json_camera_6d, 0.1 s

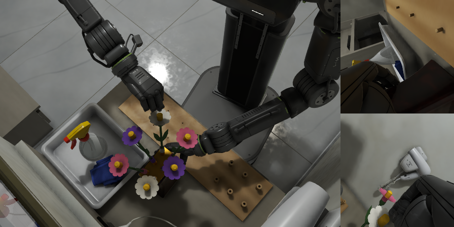R -29 -13 874, 24 73 64, 70 33 -64, 0, tips 17 37 68, 15 40 104, 5 36 63, -8 34 55, -18 32 50. L -14 166 1104, -49 85 18, 81 53 -27, 52, tips 13 -4 104, 17 -68 106, 3 -68 106, -10 -69 102, -23 -84 88. Base. Camera 1912, -6 -38 -92
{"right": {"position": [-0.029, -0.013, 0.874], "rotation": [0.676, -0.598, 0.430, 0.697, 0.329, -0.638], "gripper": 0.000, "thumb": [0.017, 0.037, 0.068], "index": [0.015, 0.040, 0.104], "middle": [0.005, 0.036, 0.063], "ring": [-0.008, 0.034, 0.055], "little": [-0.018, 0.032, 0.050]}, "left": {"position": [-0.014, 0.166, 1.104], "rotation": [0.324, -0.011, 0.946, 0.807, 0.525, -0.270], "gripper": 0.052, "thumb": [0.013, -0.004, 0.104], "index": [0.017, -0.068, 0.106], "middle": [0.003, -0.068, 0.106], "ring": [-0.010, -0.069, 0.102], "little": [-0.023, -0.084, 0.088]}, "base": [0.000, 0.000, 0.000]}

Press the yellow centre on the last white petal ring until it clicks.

{"right": {"position": [-0.029, -0.028, 0.859], "rotation": [0.675, -0.598, 0.432, 0.698, 0.329, -0.637], "gripper": 0.000, "thumb": [0.018, 0.037, 0.068], "index": [0.015, 0.041, 0.104], "middle": [0.005, 0.036, 0.062], "ring": [-0.008, 0.034, 0.055], "little": [-0.019, 0.033, 0.051]}, "left": {"position": [-0.013, 0.165, 1.105], "rotation": [0.321, -0.012, 0.947, 0.808, 0.526, -0.267], "gripper": 0.037, "thumb": [0.016, -0.042, 0.096], "index": [0.017, -0.048, 0.102], "middle": [0.004, -0.057, 0.103], "ring": [-0.010, -0.063, 0.102], "little": [-0.024, -0.083, 0.089]}, "base": [0.000, 0.000, 0.000]}
